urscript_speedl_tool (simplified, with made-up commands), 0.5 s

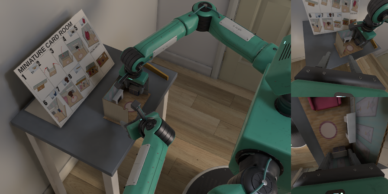R -28 1059 910, 2 98 18, -89 -6 44, 56. L -32 945 665, -43 62 66, 83 -2 55, 60. Base. Camera 1103, 1 78 63, 100 -2 0

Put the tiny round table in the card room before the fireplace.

right: speedl(in_tool([0.004, -0.024, -0.038, -0.03, 0.06, 0.09]), a=5)
right: rq_move(125)
left: speedl(in_tool([0.000, 0.000, 0.000, 0.00, 0.00, 0.00]), a=5)
left: rq_move(116)
set_base([0.000, 0.000, 0.000])
